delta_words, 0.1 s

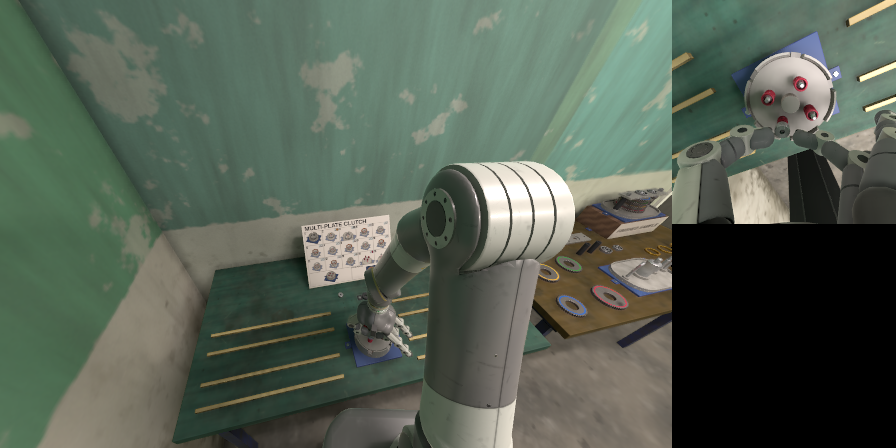R 119 765 367, 0 100 0, 97 0 -26, 22, tips 0 -24 158, 30 118 162, 0 21 160, -30 118 163. Base. Camera 864, 0 63 78, 100 0 0

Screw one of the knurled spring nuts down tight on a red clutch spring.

R down 1 away 1 ccw 26 close 1t500501500i500505495m500500500r500506495 B500500500
